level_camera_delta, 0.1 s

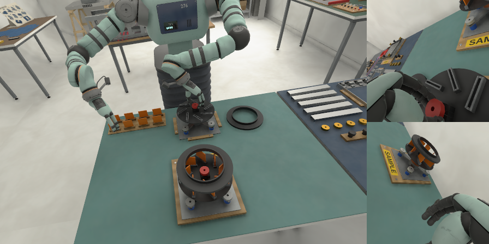R -320 472 532, 0 100 0, 60 0 -80, 42, tips 13 12 104, 20 66 105, 6 67 105. L -1 530 691, 0 100 0, -91 0 42, 22, tips 13 -22 104, 19 -57 105, 6 -56 105. Base. Camera 644, -7 67 74, 99 10 0

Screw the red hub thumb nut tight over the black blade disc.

R500500500500500500499t500500500i500500500m500500500 L500501499500498500499t500501500i500499500m500499500 B500500500
